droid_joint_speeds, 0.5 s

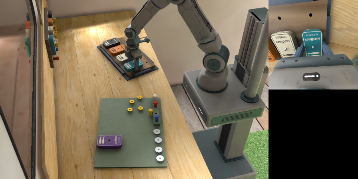R joints 36 29 -3 116 3 35 -57, 426 -274 42, 0 0 -100, -29 96 0, 59. Torso joints 488. Base. Camera 767 1180 1174, -17 -73 -66, -97 24 -1

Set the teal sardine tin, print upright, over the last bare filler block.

[0.00, 0.00, 0.00, -0.01, 0.00, 0.00, 0.00, 0.34, 0.000, 0.000, 0.000, 0.000]
